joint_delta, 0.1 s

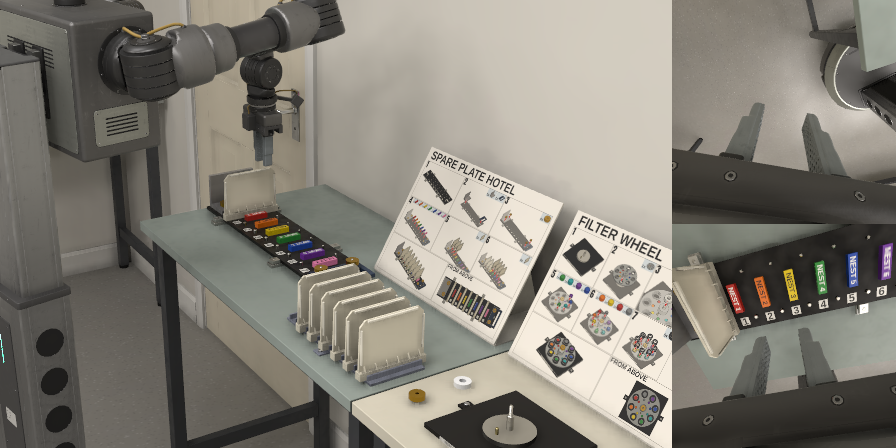R joints 99 9 -109 104 -69 3 15, 474 -62 205, 2 2 -100, -18 -98 -3, 30. L joints 107 61 -122 126 -71 -3 -70, 395 390 198, 0 0 -100, -68 -73 0, 40. Torso joints 880. Base. Camera -912 -1887 947, 62 70 -37, 75 -66 0

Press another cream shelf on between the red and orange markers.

R497593490612495463511500 L500500500501500499501500 B500500500
